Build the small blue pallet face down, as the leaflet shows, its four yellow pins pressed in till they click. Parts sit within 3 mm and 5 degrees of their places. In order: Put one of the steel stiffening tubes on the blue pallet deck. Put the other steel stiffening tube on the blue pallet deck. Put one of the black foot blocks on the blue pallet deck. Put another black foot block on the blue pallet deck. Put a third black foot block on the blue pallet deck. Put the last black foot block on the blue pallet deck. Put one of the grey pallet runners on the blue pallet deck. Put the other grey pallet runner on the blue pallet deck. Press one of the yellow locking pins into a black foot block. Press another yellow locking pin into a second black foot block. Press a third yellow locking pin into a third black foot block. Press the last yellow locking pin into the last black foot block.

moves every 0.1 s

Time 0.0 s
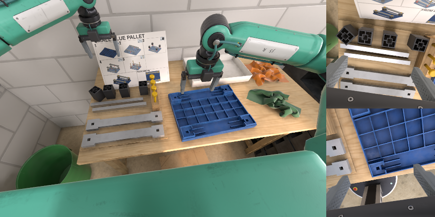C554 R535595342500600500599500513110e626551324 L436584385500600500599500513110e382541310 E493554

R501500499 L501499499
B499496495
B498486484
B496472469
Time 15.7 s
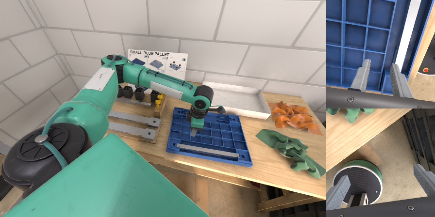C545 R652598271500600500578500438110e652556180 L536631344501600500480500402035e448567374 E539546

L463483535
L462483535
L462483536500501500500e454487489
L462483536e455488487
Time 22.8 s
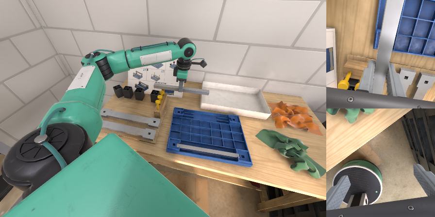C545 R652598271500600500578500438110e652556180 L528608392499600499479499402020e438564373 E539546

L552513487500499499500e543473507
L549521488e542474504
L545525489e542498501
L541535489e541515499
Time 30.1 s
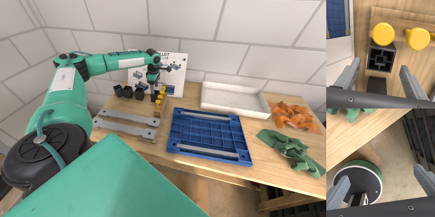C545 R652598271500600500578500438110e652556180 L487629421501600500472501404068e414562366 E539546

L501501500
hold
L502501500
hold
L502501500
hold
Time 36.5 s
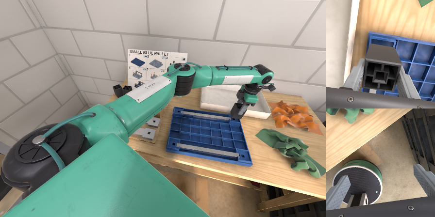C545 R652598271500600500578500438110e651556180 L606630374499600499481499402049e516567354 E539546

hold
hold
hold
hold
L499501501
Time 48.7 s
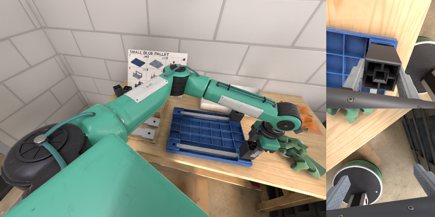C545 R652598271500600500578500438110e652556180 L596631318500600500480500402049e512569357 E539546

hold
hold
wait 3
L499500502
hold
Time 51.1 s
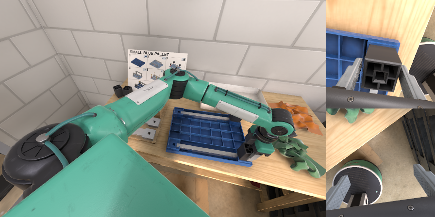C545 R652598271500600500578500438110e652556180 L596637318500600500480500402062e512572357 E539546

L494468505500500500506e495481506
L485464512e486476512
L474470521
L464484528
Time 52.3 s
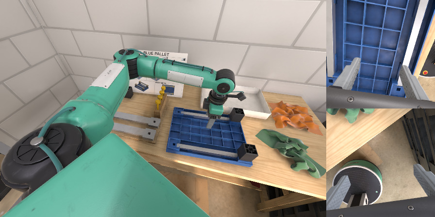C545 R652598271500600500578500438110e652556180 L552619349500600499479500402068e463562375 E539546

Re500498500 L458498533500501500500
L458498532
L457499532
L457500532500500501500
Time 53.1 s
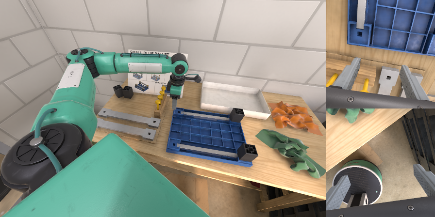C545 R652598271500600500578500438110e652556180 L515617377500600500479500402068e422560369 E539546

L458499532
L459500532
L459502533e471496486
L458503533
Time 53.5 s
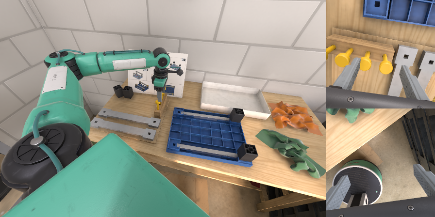C545 R652598271500600500578500438110e652556180 L496617391501600499477500403068e408559363 E539546

L458504532500501501500
L458507532
L459509532
L458510532
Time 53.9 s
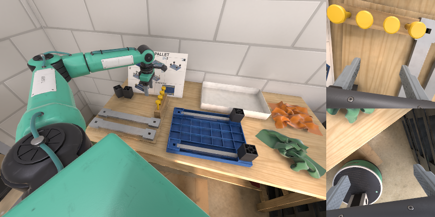C545 R652598271500600500578500438110e652556180 L478619405500600499477499403068e399560357 E539546

L459511531
L459512531501500500500
L459513531
L459512531
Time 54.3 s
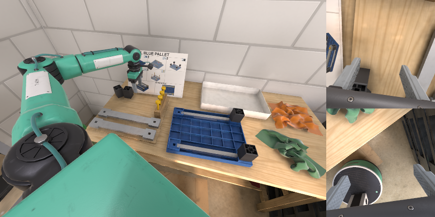C545 R652598271500600500578500438110e652556180 L459624418500600499476500403068e394560353 E539546

L460512531500501500500
L460513531
L466511526e501499502
L475508520501500501500e502498502
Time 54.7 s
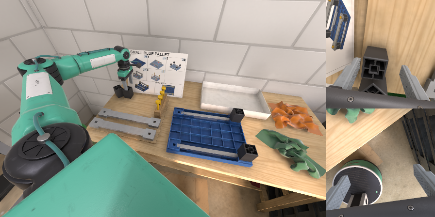C545 R652598271500600500578500438110e653556180 L442629430501600499475499403068e394561353 E539546

L485504513
hold
L500501501
hold
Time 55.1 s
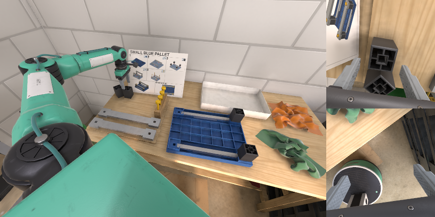C545 R652598271500600500578500438110e652556180 L437630434500600500475500403068e394561353 E539546

hold
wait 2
L503500500
hold
hold
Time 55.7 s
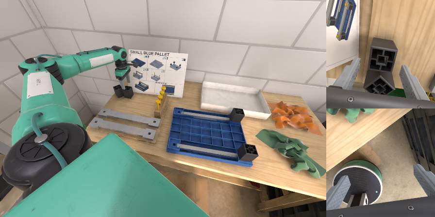C545 R652598271500600500578500438110e652556180 L438630434500600500475500403068e394561353 E539546

hold
L502509499
L503517498
L503522499
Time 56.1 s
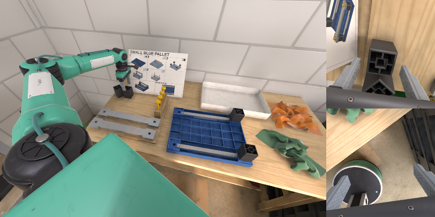C545 R652598271500600500578500438110e652556180 L438633433500600500476500403068e395562354 E539546

L502523500
L501520500
L500515500
L500508500
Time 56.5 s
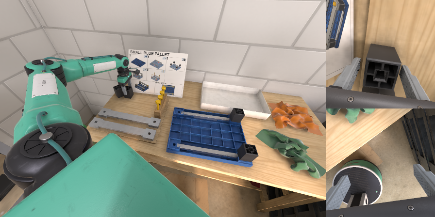C545 R652598271500600500578500438110e652556180 L439642433500600500475500403068e396563354 E539546

hold
hold
L501501500500500500460
L501501501500500500460
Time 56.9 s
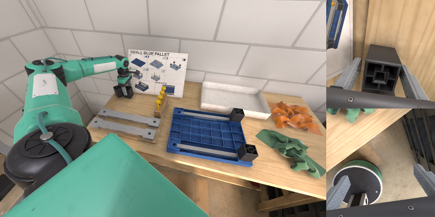C545 R652598271500600500578500438110e652556180 L439642433500600500475500403056e396563355 E539546

L500501501500500500460
L500500500500500500460
L501500500500500500490
L501500500500500500490
L501501501500500500490
hold
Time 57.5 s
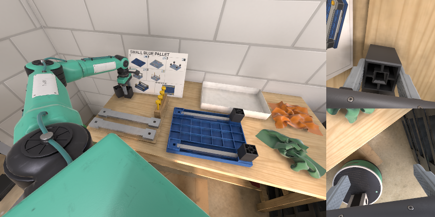C545 R652598271500600500578500438110e652556180 L439642433500600500475500403049e396563354 E539546

hold
L501500500
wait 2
L503486500
L507472498
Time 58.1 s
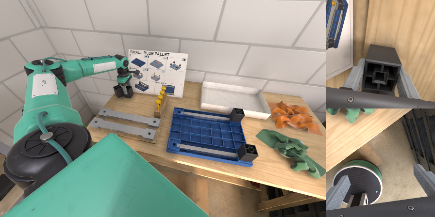C545 R652598271500600500578500438110e653556180 L439640433500600500475500403049e395563354 E539546

L518464492
L529462486
L537465483499499501500
L541471481e506493505
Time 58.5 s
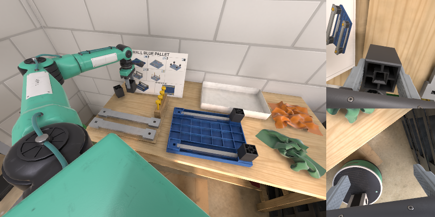C545 R652598271500600500578500438110e653556180 L449624428500600500476500403049e395561354 E539546

L544473481500499500500e507492507
L543473481
L543473480
L544474479499499500500
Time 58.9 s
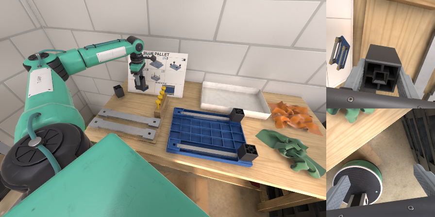C545 R652598271500600500578500438110e652556180 L468612419500600500477500403049e399558357 E539546

L544477479
L546479479
L547483479499499500500e522494512
L548487478e525492513
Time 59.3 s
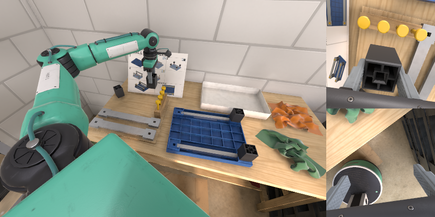C545 R652598271500600500578500438110e652556180 L488603409500600500479500402049e408556363 E539546

L548494478
L548502477500499499500
L546513478
L542524480
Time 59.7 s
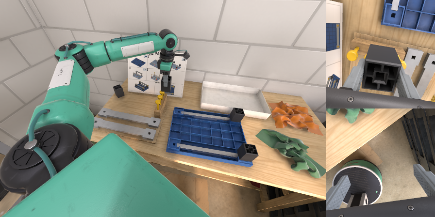C545 R652598271500600500578500438110e652556180 L508603399500600500480500402049e421555369 E539546

L536534484
L530542486500499500500e523510507
L525546488
L522545490
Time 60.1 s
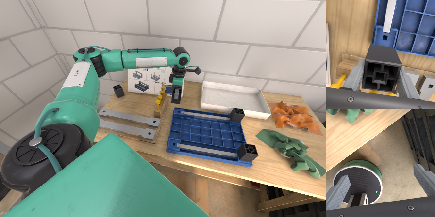C545 R652598271500600500578500438110e652556180 L522620392500600500481500402049e432560372 E539546

L516537493
L511526496
L506514498
hold
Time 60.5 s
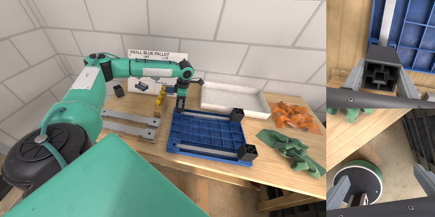C545 R652598271500600500578500438110e652556180 L527631390500600500481500402049e436566373 E539546

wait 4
L500501501
hold
hold
L500501501
hold
L500502501
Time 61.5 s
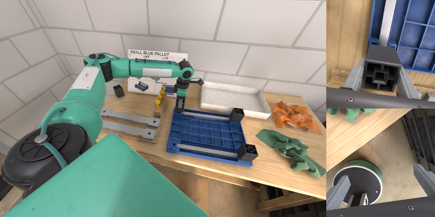C545 R652598271500600500578500438110e652556180 L527631390500600500481500402049e436566373 E539546

L499507500
L498511499
L499511500
L500509501
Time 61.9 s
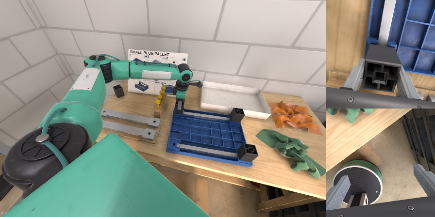C545 R652598271500600500578500438110e652556180 L526635390500600500481500402049e436567372 E539546

L501509501
L501510500
L501507500
hold
L500503501
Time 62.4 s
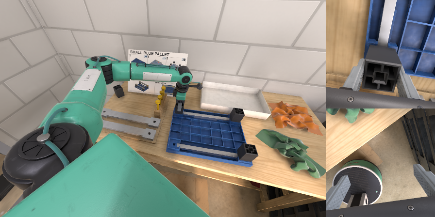C545 R652598271500600500578500438110e652556180 L526638390500600500481500402049e436568373 E539546

hold
L500504501500500500513
hold
hold
hold
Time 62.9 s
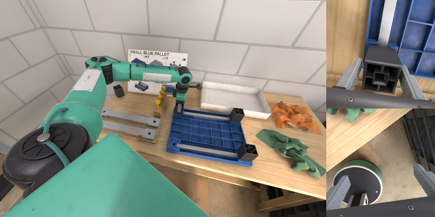C545 R652598271500600500578500438110e652556180 L526638389500600500481500402062e436568372 E539546

L501498501
L501486501e500490501
L499472502499500500506
L491462505499502500500
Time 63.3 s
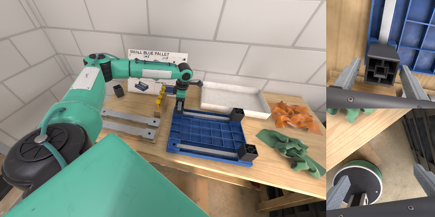C545 R652598271500600500578500438110e652556180 L526632390501600500481500402068e435565373 E539546

L480461510500504500500
L467470515500506500500
L458482519500508501500
L454490522500508501500
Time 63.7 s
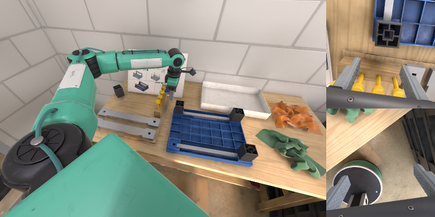C545 R652598271500600500578500438110e652556180 L513618395500600500472500404068e423560370 E539546

L452494523499508500500e463493486
L452498522499508500500
L451501522500510500500
L452505522500511500500
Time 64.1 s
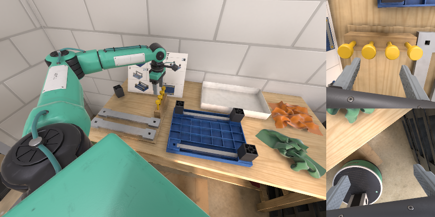C545 R652598271500600500578500438110e652556180 L491617405501600499460500409068e409559363 E539546

L452507523500511501500
L452509522500511501500
L453510522501510500500
L453510522501510500500
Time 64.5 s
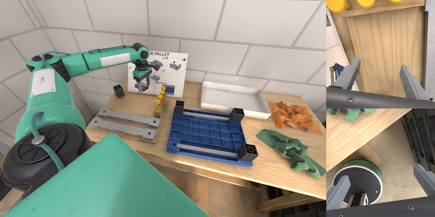C545 R652598271500600500578500438110e652556180 L470620414500600499445500416068e398560356 E539546

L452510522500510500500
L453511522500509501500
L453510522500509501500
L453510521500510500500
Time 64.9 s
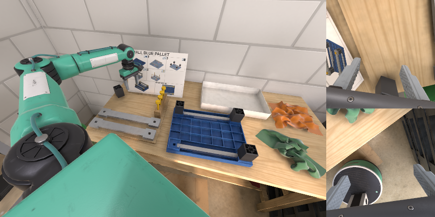C545 R652598271500600500578500438110e652556180 L449624424500600499434499425068e392560352 E539546

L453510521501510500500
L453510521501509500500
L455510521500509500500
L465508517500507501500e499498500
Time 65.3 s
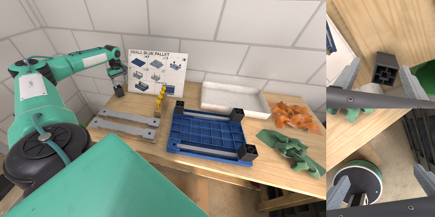C545 R652598271500600500578500438110e653556180 L428628433501600499423500436068e390561350 E539546

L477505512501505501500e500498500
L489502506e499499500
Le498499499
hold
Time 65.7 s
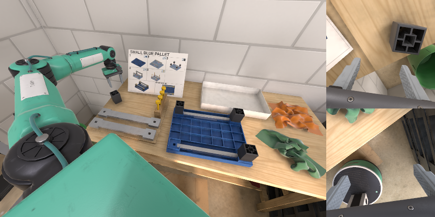C545 R652598271500600500578500438110e653556180 L421630435500600500421500439068e390560350 E539546

hold
hold
hold
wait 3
L500501489
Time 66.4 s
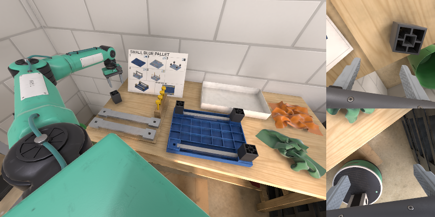C545 R652598271500600500578500438110e652556180 L421630435500600500421500439068e390560350 E539546

L499502478499499500500
L496502469500498500500
L496505466500498500500
L498513476
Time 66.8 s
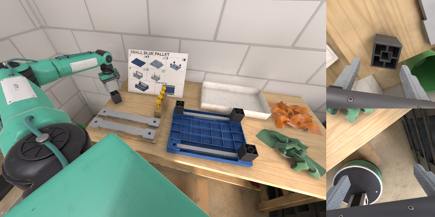C545 R652598271500600500578500438110e653556180 L419632422500600500422500437068e381559341 E539546

L501521490499499500500
L501523498
L501519501
L501510501
